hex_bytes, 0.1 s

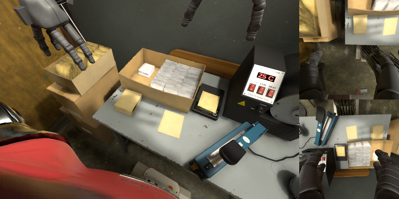R 163 132 327, 0 100 0, -88 0 47, 126, tips 18 -74 147, 18 74 147, -18 74 147, -18 -74 147. L -246 225 340, 0 100 0, 88 0 -47, 126, tips 18 74 147, 18 -74 147, -18 -74 147, -18 74 147. Camera 571, 0 79 61, 100 0 0

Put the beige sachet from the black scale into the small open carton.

7FD7DC7DF8008008000008008008008008008008008008008008008008037FA8217ED81880D000800800800800800800800800800800800800
